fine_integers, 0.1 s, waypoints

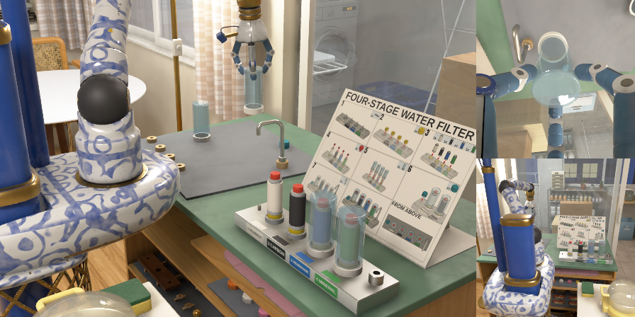R 542 136 283, 11 6 -99, 57 81 11, 48, tips 0 -32 146, 28 16 146, -27 15 146. Base. Camera -338 -1121 659, 51 77 -38, 83 -55 -1
54218,13565,28331,9279,29046,1411,4771,0,-3194,14609,2812,1643,14606,-2693,1546,14569,0,0,0

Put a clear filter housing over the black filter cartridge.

50626,6347,29331,9294,29049,1373,3293,0,-1648,14079,970,407,13816,-927,492,13876,6,-53,-1
